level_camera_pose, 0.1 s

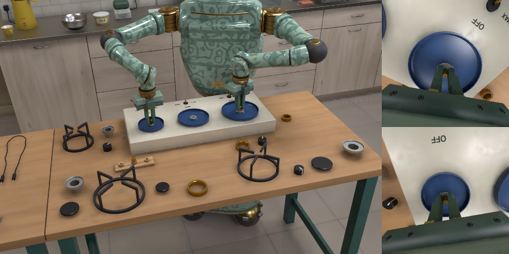R -201 860 1432, 0 100 1, 94 0 35, 13. L 181 861 1524, 0 100 1, 83 0 56, 13. Base. Camera 947, -2 53 85, 100 4 0
R450715608500600501594500535013 L545715631500600501583500556013 B500500500

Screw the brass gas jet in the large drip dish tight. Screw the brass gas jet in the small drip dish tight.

R450715607499600501599501487000 L546715630500600500599500511000
